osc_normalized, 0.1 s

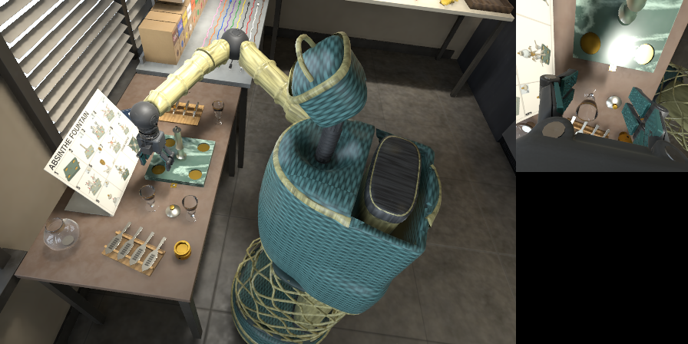R 617 12 934, 0 -1 -100, -98 -18 0, 85. Base. Camera 34 593 1869, 19 -59 -78, -92 -39 7

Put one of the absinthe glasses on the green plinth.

[-0.008, 0.087, -0.039, 0.002, -0.005, -0.036, -0.52, 0.000, 0.000, 0.000]
